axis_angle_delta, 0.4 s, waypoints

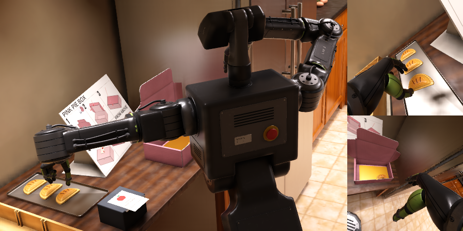R 375 -127 359, 0 0 -100, 100 0 0, 96, tips 15 -12 123, 21 106 124, 4 106 125, -13 107 122, -28 104 102. L 394 544 78, -1 0 -100, -68 -73 0, 54, tips 15 -13 124, 23 -81 125, 6 -81 125, -10 -40 66, -22 -40 59. Base. Camera -1204 525 992, 88 -23 -41, -29 -95 -9

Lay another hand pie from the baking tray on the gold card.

right position: 0.0 0.0 0.0; thumb: 0.0 0.0 0.0
left position: 0.4 -0.1 -6.2; rotation: 0.57 -0.46 -0.68 1.4; gripper: 6.4; thumb: 0.0 0.5 0.0; index: 0.0 -0.5 0.0; middle: 0.0 -0.5 0.0; ring: 0.0 0.0 0.0; little: 0.0 0.0 0.0
base: 0.0 0.0 0.0
